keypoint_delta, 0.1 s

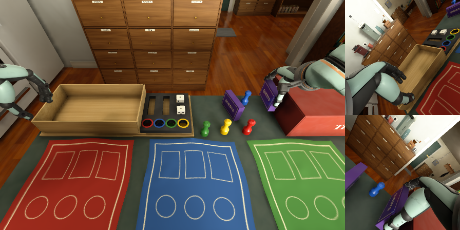R 308 317 379, 1 98 18, 8 -18 98, 81, tips 12 -10 103, 18 93 103, 3 89 105. L -277 228 227, 0 100 0, -18 0 -98, 35, tips 12 -15 104, 18 -63 106, 3 -63 105. Base. Head 0 28. Camera 399, 0 75 66, 100 0 0

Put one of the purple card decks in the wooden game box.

R494472500501498507499501493t501516503i500487504m500494501 L500500500t500500500i500499500m500501500 B500500500
